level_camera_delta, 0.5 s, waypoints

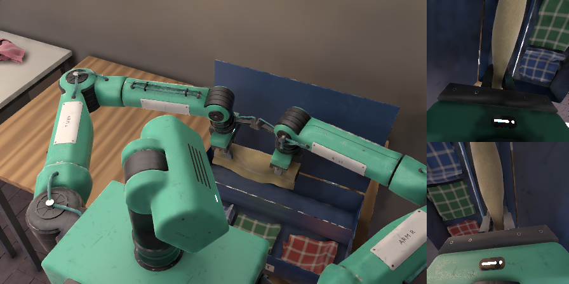R 195 860 796, 0 97 25, 41 -22 88, 22. L 57 861 859, 18 97 15, -41 21 -89, 20. Base. Camera 1041, 0 69 72, 100 -1 0

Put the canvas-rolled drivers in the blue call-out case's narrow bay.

R511600525513500493490 L511600526513500493490 B500500500
